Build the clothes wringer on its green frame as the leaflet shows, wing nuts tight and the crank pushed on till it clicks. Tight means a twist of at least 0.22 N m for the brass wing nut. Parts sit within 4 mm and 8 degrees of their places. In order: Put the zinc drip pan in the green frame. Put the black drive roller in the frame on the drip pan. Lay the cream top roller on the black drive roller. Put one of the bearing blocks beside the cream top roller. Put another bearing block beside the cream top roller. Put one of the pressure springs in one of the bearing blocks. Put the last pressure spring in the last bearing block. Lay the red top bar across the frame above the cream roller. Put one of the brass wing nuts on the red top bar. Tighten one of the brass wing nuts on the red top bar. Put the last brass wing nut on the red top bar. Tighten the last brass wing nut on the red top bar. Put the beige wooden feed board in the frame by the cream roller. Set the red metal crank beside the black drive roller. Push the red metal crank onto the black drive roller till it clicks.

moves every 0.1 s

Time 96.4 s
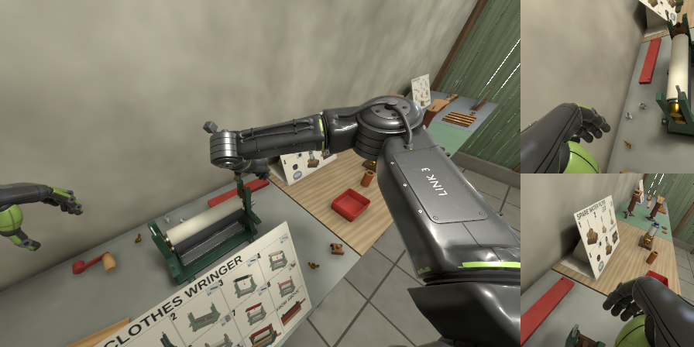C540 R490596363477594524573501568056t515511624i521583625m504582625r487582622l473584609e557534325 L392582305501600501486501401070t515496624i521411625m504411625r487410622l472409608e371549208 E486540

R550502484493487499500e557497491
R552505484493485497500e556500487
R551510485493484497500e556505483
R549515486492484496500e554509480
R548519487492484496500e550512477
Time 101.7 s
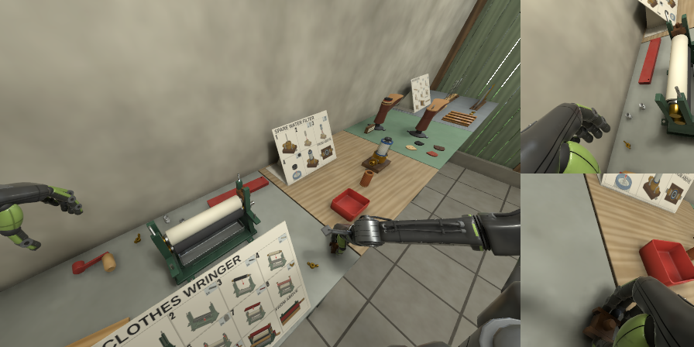C540 R568659340497599484507516598029t515529623i521572625m504573625r487566622l472568609e620561291 L391582305500600501486501401070t515496624i521411625m504411625r487410622l472409608e370549209 E486540

R500497499t501508498i500492498m500495499
R499486499t501506499i500493499m500496499
R495474500500498500500t501505499i500494499m500497499
R484463501500493500500t500507498
R472458501499487500500
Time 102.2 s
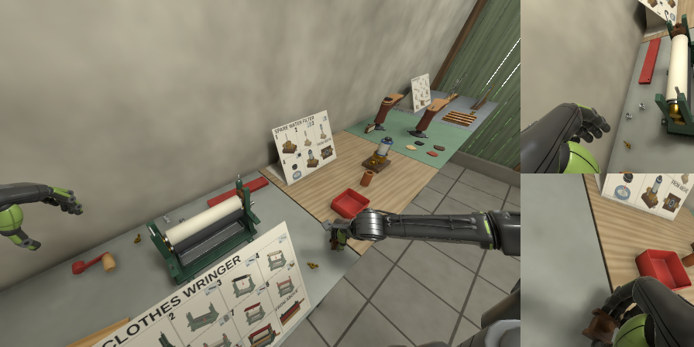C540 R565649340498599484502516599030t515526624i521571626m504572625r487566622l472568609e622558289 L391582305500600501486501401070t515496624i521411625m504411625r487410622l472409608e370549209 E486540

R464457502499484500500
R460459502499483500500t501511498i500493499
R458460502500481500500t501514497i500491498m500496499e489489520
R458461501500481500500t501515496i499490498e485486521
R460463501499481500500t501514497m500495499r500499500l500499500
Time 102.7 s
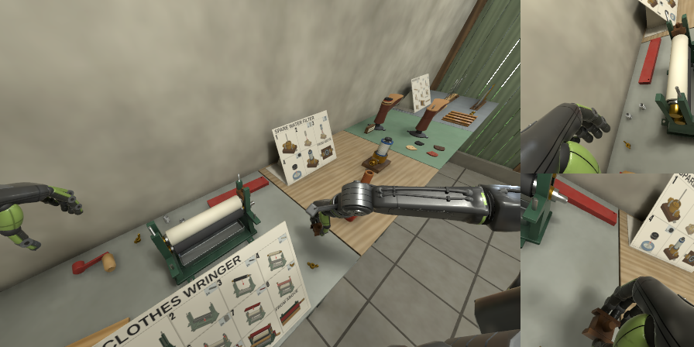C540 R544628340504599484471516594030t515527624i521571626m504572625r487566622l472568609e617553296 L391582305500600501486501401070t515496624i521411625m504411625r487410622l472409608e370549209 E486540

R460466500499480500500t501512497i499491498
R461468500500481500500t501510498i500492499m500496499
R461469500500481500500t501509498i500493499
R461470499500481500500t501507498i500494499m501497499
R462472499500480500500t501505499i500495499e474483521
